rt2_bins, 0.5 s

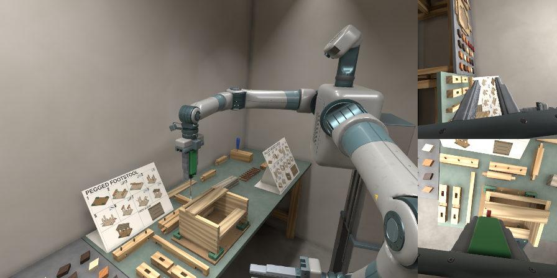R 620 166 368, 1 -1 -100, -35 -94 0, 42. L 306 508 260, 99 1 -11, 11 0 99, 34. Base. Camera 290 1041 823, 26 -92 -31, -96 -28 1

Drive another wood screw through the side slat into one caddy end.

0 127 130 117 128 128 128 192 128 128 128 128 128 128 186 128 128 128
